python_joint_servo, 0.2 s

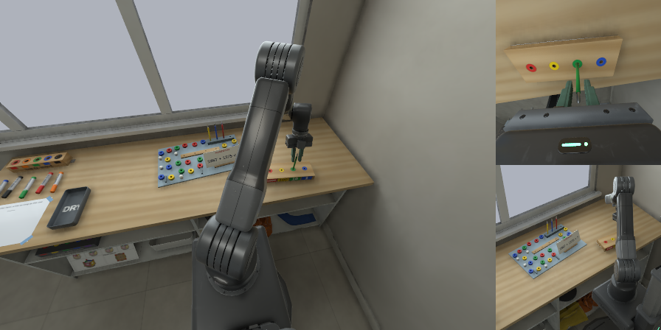R joints 33 56 73 -8 66 -22, 455 -365 112, -28 3 -96, -11 -99 0, 22. Torso joints 485. Base. Head -11 49. Camera -92 -17 764, 64 -13 -75, -20 -98 0
arm.servo_j([0.572, 0.983, 1.268, -0.139, 1.153, -0.387])
arm.gripper.move(0.022)
torso.move(0.485)
base.move(0.000, 0.000, 0.000)
head.move(-0.200, 0.854)

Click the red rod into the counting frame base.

arm.servo_j([0.571, 0.972, 1.267, -0.138, 1.166, -0.388])
